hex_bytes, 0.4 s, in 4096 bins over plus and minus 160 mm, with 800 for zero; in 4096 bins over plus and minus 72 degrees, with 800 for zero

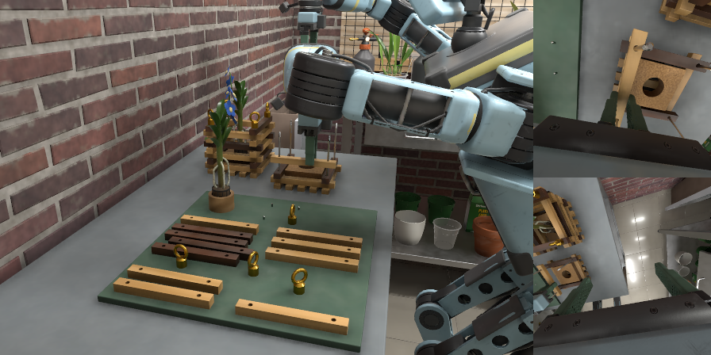R 125 147 1374, 0 100 0, 29 0 96, 110. L 107 351 1022, 0 100 -1, 28 1 96, 17. Base. Camera 433, 0 36 93, 100 0 0

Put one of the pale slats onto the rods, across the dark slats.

80080080080080080000080080391C800800800FFF800800800
